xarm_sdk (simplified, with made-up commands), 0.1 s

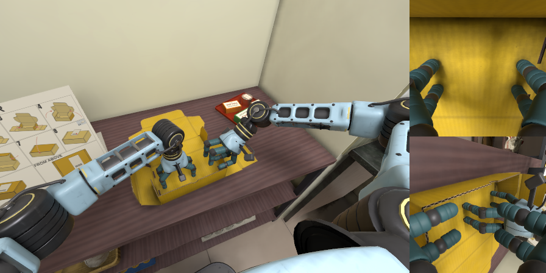R 403 -187 94, -3 75 -66, 3 66 75, 40, tips 19 -28 112, 19 28 112, -19 28 113, -19 -28 112. L 452 -78 15, 0 0 -100, 0 100 0, 93, tips 19 55 131, 19 -54 131, -19 -55 131, -19 55 130. Base. Camera 121 -34 574, 61 -28 -74, -42 -91 0
right.set_servo_cartesian([403.0, -186.8, 94.5, 131.4, -2.2, -179.8])
right.set_gripper_position(303)
right.move_thumb(18.5, -28.1, 112.3)
right.move_index(18.6, 27.9, 112.2)
right.move_middle(-18.6, 27.8, 112.8)
right.move_ring(-18.6, -28.3, 112.5)
left.set_servo_cartesian([451.9, -78.4, 15.4, -180.0, -0.1, 179.8])
left.set_gripper_position(706)
left.move_thumb(18.8, 54.7, 130.8)
left.move_index(18.6, -54.3, 130.8)
left.move_middle(-18.6, -55.1, 130.7)
left.move_ring(-18.6, 54.6, 130.5)
base.move(0.0, 0.0, 0.0)

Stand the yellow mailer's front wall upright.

right.set_servo_cartesian([420.2, -186.8, 90.4, 131.0, -6.9, -179.7])
right.set_gripper_position(302)
right.move_thumb(18.5, -27.7, 112.7)
right.move_index(18.6, 28.0, 112.1)
right.move_middle(-18.6, 27.9, 112.7)
right.move_ring(-18.6, -31.8, 114.1)
left.set_servo_cartesian([451.1, -77.4, 2.6, -180.3, 0.1, 179.9])
left.set_gripper_position(713)
left.move_thumb(19.3, 53.6, 131.8)
left.move_index(18.6, -56.3, 131.0)
left.move_middle(-18.6, -53.1, 131.8)
left.move_ring(-18.6, 54.1, 131.1)
base.move(-0.1, 0.0, 0.0)
